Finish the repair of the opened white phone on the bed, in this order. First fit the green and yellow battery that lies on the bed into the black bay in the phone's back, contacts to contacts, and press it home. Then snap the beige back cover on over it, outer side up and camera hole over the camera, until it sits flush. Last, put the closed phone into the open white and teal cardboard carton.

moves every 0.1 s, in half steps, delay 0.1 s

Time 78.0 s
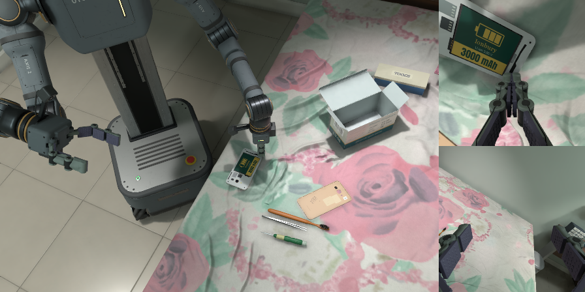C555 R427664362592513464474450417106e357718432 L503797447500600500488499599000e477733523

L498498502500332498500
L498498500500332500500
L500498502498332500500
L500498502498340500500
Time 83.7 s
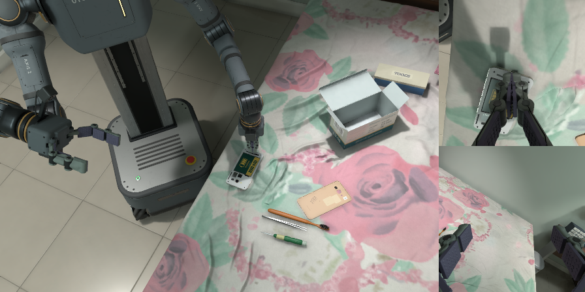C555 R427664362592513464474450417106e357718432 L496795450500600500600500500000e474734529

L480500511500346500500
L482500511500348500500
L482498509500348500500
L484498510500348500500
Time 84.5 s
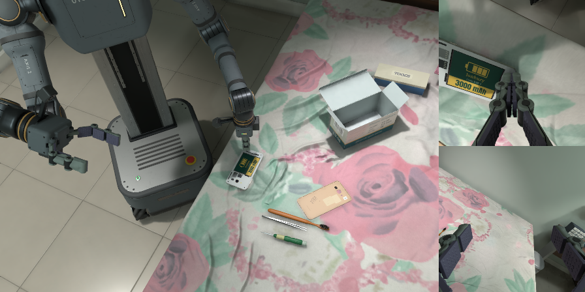C555 R427664362592513464474450417106e357718432 L491795453500600500493500600000e470735531

L495498503500346500500
L498498502500346500500
L500498502500344500500
L500498502500352498500
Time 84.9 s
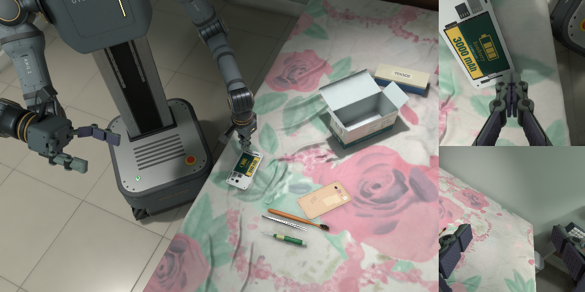C555 R427664362592513464474450417106e357718432 L490795453500600500422500563000e469735532

L500498502500390498500
hold
L498498500498472500500
hold
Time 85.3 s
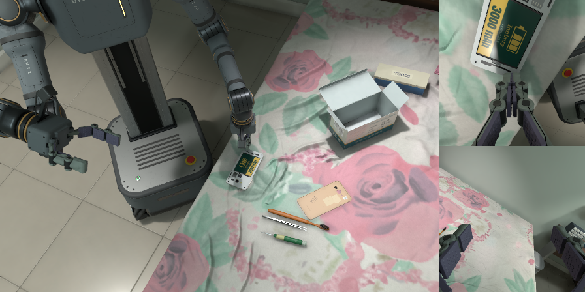C555 R427664362592513464474450417106e357718432 L490795453500600501400500502000e469735532

hold
L500498502500500500500
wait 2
L500504500
L498510498500498500500
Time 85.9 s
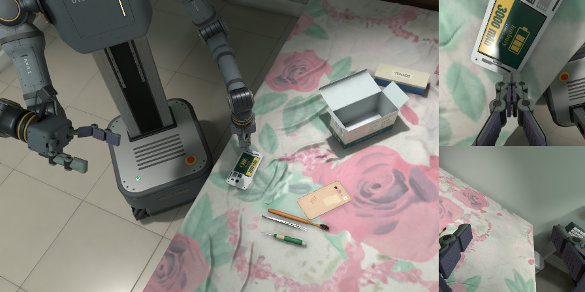C555 R427664362592513464474450417106e357718432 L490795453500600500400500498000e469735532

L498512498
L498510500500506500500
L500506500500548500500
L500504500500598500500
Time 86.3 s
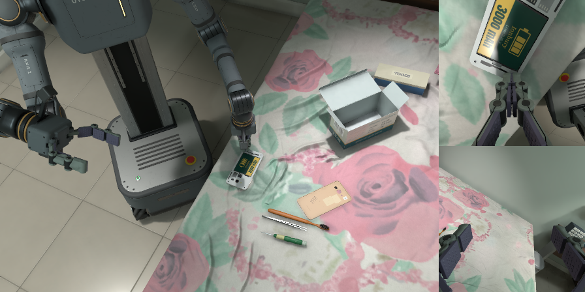C555 R427664362592513464474450417106e357718432 L490797453500600500400500498000e468735531

L500502500500638500500
L500502502500658500500
L498502502500664500500
L498502502500666500500
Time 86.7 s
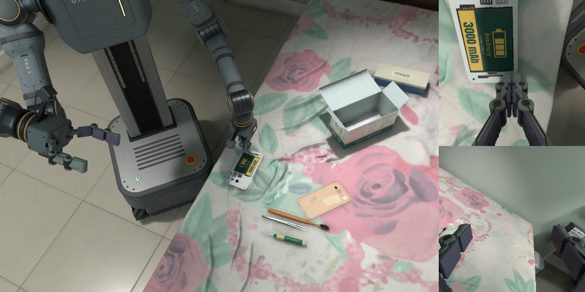C555 R427664362592513464474450417106e357718432 L490797453500600500411500545000e468735531

L498502502500668500500
L498502502500668500500
L500502502502668500500
L499502504502668500500
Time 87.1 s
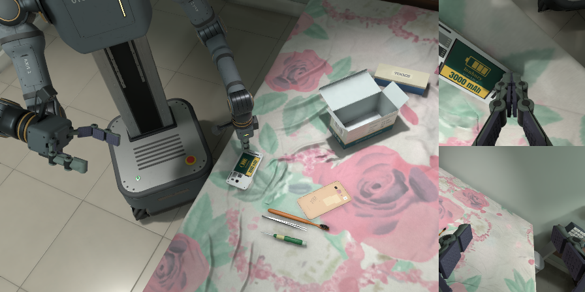C555 R427664362592513464474450417106e357718432 L490797453501600500490500599000e468735531

L499502504502668500500
L499502504502668500500
L499502504502668500500
L499502504502668500500
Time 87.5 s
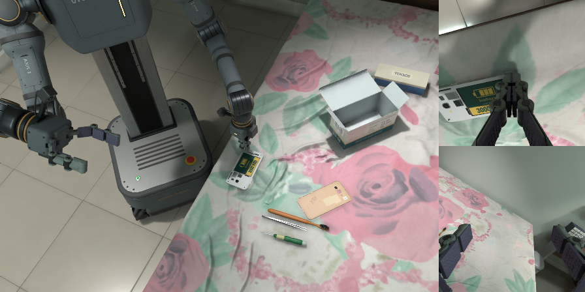C555 R427664362592513464474450417106e357718432 L490797453500600500571500570000e468735531

L499502504500668500500
L499500504500668500500
L502500502500668500500
L502502502500668500500
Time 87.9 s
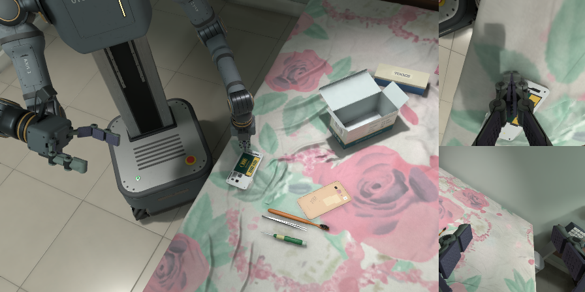C555 R427664362592513464474450417106e357718432 L490797453500600500599500488000e468735531

L500502502500670500500
L500502502500670500500
L500502502500668498500
L500502502500668498500
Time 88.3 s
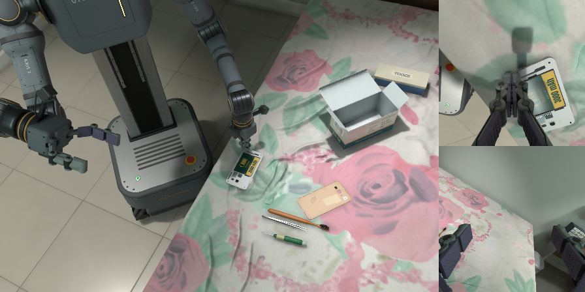C555 R427664362592513464474450417106e357718432 L490797453500600500553500415000e468735531

L500502502500668500500
L500502502500668500500
L500502502500668500500
L500502502500660500500
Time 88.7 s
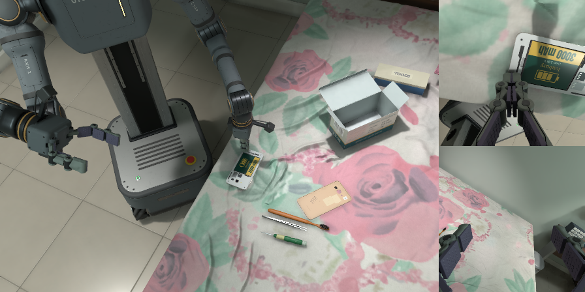C555 R427664362592513464474450417106e357718432 L490797453500600500466500406000e468735531

L500500502500618500500
L500500502500570500500
hold
L500502502500512500500
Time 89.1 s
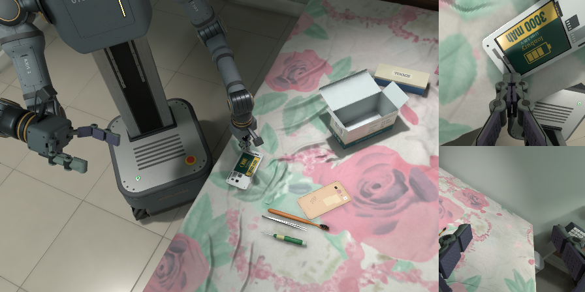C555 R427664362592513464474450417106e357718432 L490797453500600500414500449000e468735531

hold
hold
hold
L499496504
L499490504500492500500
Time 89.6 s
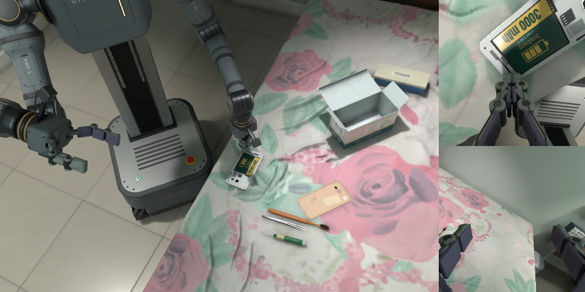C555 R427664362592513464474450417106e357718432 L490797453500600500411500454000e468735531

L499490504500450500500
L500492502500402500500
L500496502500362500500
L500496502500344500500
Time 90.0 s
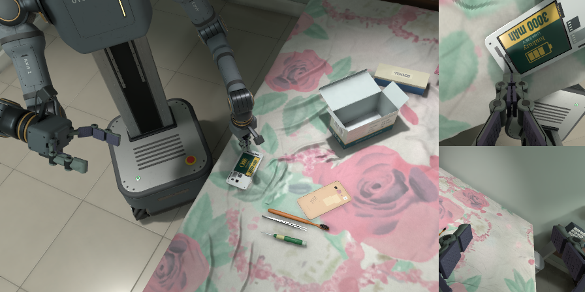C555 R427664362592513464474450417106e357718432 L490796453500600500422500437000e469735532

L500498502500336500500
L500498502500334500500
L498498500500332500500
L498498500500332500500
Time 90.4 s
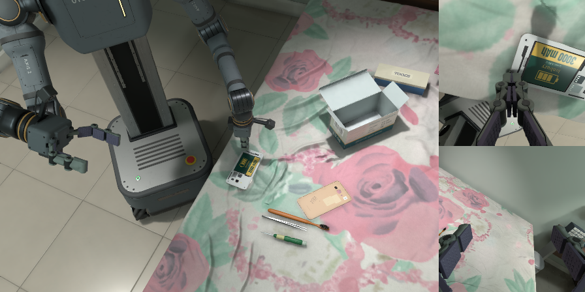C555 R427664362592513464474450417106e357718432 L490796453500600500496500400000e469735532

L498498500500332500500
L500498502500334500500
L500498502500334500500
L500498502500334500500
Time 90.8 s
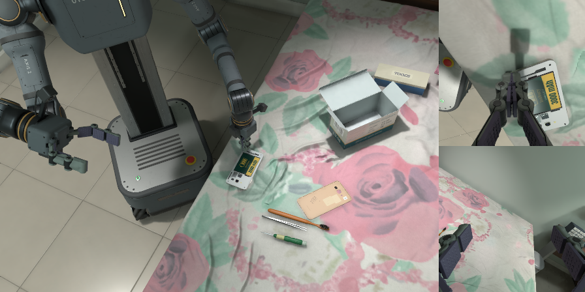C555 R427664362592513464474450417106e357718432 L490796453500600500576500434000e469735532

L500498500500332500500
L500498500500332500500
L500498500500332500500
L500498502500332500500
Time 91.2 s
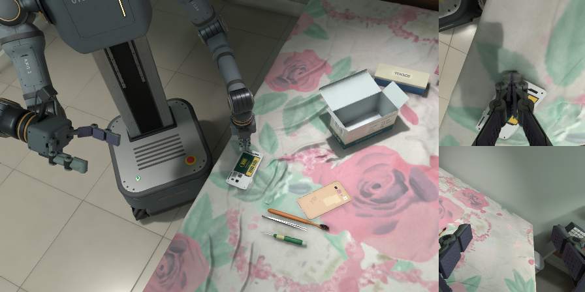C555 R427664362592513464474450417106e357718432 L490796453500600500598500518000e469735532

L498498502500332500500
L498498502500332500500
L498498502500332500500
L500498500500334500500
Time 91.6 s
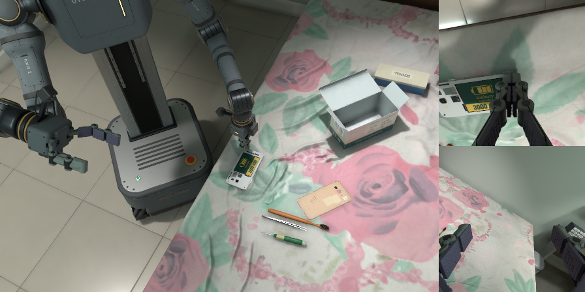C555 R427664362592513464474450417106e357718432 L490796453500600500547500588000e469735532

L500498500500334500500
L500498500500334500500
L500498502500332500500
L500498502500332500500
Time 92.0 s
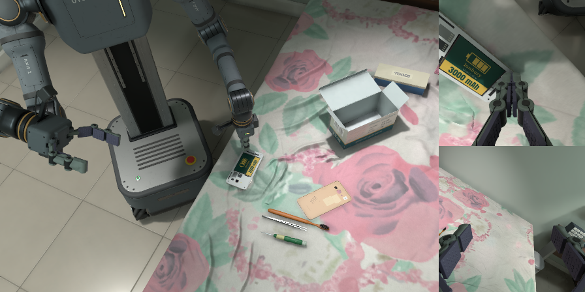C555 R427664362592513464474450417106e357718432 L490796453500600500461500592000e469735532

L500498502500332500500
L500500502500340498500
L500504502500382498500
L498510502500440498500
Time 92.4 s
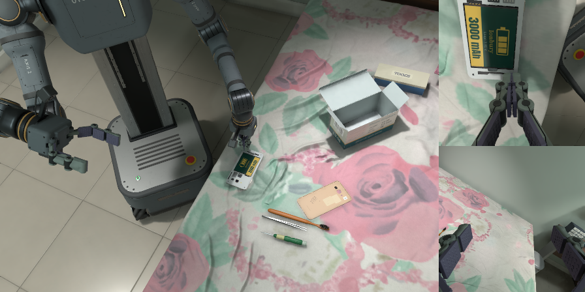C555 R427664362592513464474450417106e357718432 L490796453500600500404500527000e469735532

L498508500498520500500
L498506500500588500500
L498502500500634500500
L500502502500656500500
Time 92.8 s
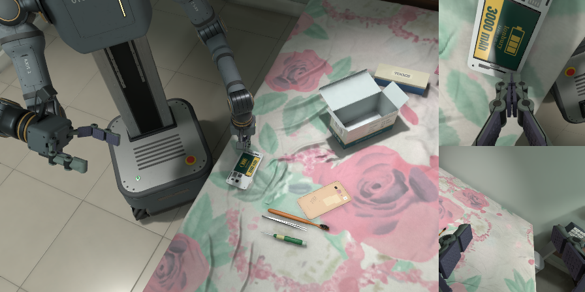C555 R427664362592513464474450417106e357718432 L490797453500600500400500510000e468735531

L498502502500666502500
L498502502500668502500
L498502502502670500500
L498502502502670500500
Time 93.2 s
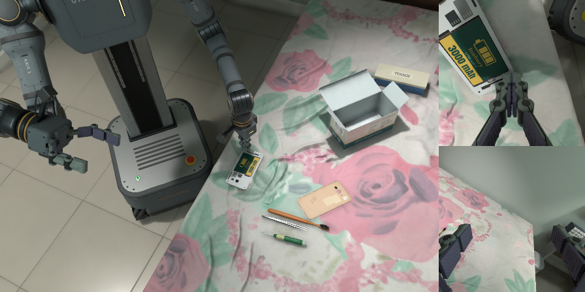C555 R427664362592513464474450417106e357718432 L490797453500600500447500585000e468735532

L498502502502670500500
L498502502500670500500
L498502502500670502500
L497502504500670502500
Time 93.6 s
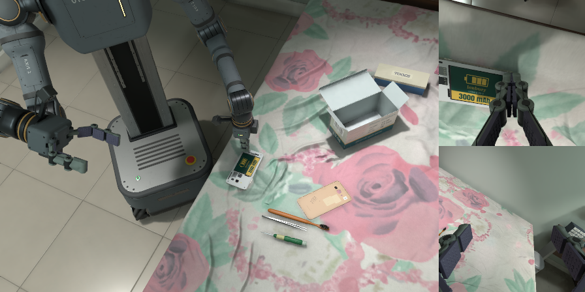C555 R427664362592513464474450417106e357718432 L490797453500600500533500594000e468735531

L499502504502670500500
L499502504502670500500
L499502504502670500500
L499502504500668500500
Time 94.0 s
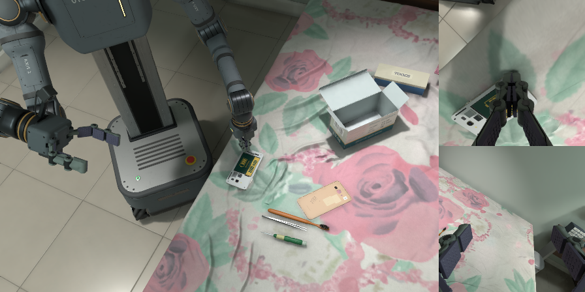C555 R427664362592513464474450417106e357718432 L490797453500600500595500533000e468735531

L498502502500668500500
L498502502500670500500
L497502504502670500500
L497502504502670500500
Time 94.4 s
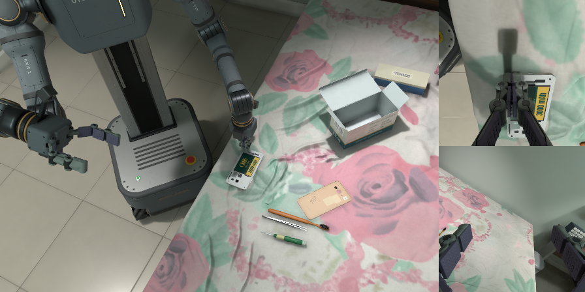C555 R427664362592513464474450417106e357718432 L490797453500600500585500447000e468735531

L499502504500670500500
L500502502500670500500
L500502502500670500500
L498502502500670500500
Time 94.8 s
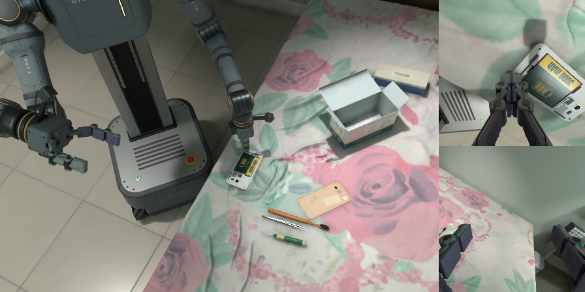C555 R427664362592513464474450417106e357718432 L490797453500600500511500401000e468735531

L497502504502670500500
L497502504502660500500
L497502504502620500500
hold
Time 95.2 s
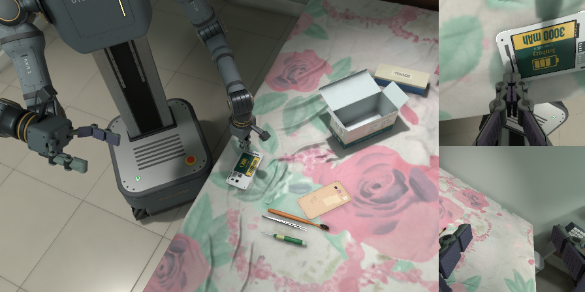C555 R427664362592513464474450417106e357718432 L490797453500600500430500429000e468735531

hold
hold
hold
hold
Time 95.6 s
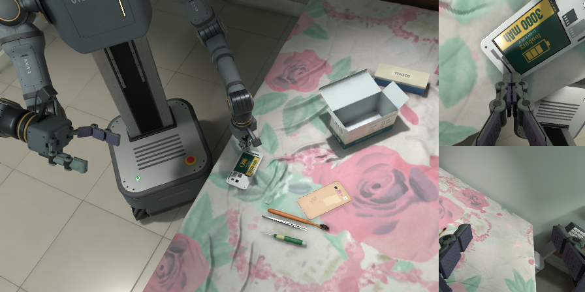C555 R427664362592513464474450417106e357718432 L490797453500600500412501453000e468735531

L500496502
L500492502500494500500
L500490502500452500500
L498492502498404500500
L498494502498364500500
